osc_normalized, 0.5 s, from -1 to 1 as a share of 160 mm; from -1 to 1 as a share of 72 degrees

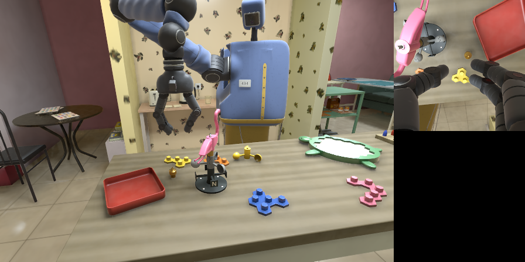R 747 -309 192, 1 0 -100, 10 -100 0, 37, tips 0 -30 176, 15 29 178, -15 29 178. Camera 1355 -154 403, -93 -14 -34, -14 99 -4

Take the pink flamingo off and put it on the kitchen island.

[0.130, 0.559, 0.222, 0.001, 0.000, -0.247, 0.52, 0.000, 0.000, 0.000, 0.000, 0.000, 0.000, 0.000, 0.000, 0.000]
